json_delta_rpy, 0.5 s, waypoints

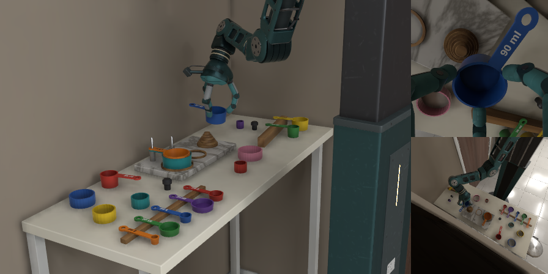R 469 -142 133, 12 -7 -99, 16 -98 9, 63, tips 0 -39 152, 34 20 152, -35 20 152. Base. Camera -588 1151 590, 62 -72 -31, -77 -64 -3

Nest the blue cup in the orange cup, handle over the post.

{"arm": {"position": {"x": -31.1, "y": 189.2, "z": -3.4}, "rotation": {"roll": 4.0, "pitch": 6.8, "yaw": -1.5}, "grip": 0.32, "thumb": {"thumb_x": 0.0, "thumb_y": 8.2, "thumb_z": -1.8}, "index": {"index_x": -10.2, "index_y": -5.5, "index_z": -2.6}, "middle": {"middle_x": 10.1, "middle_y": -5.5, "middle_z": -2.6}}}
